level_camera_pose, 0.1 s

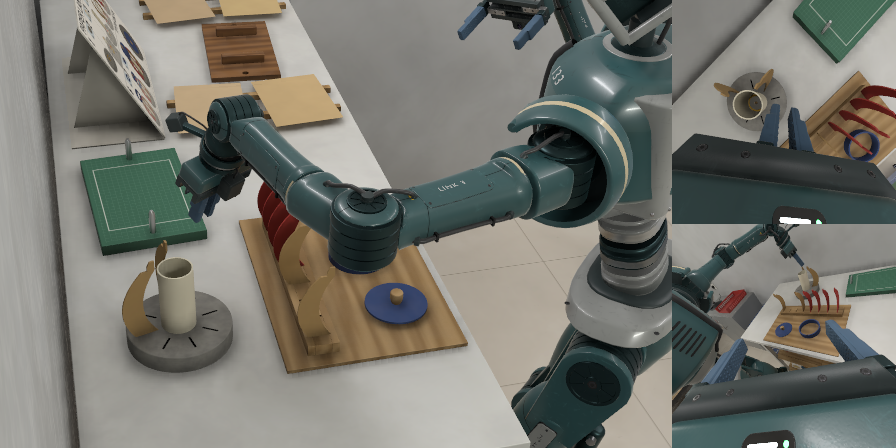R 298 813 1748, -59 34 -73, -72 19 67, 110. L -180 945 1376, -29 93 24, 67 1 74, 14. Base. Camera 1161, 2 57 82, 100 -3 0
R575703687441534427428519567110 L455736594471593524567501574014 B500500500

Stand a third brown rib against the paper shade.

L468738599470594513541501591014
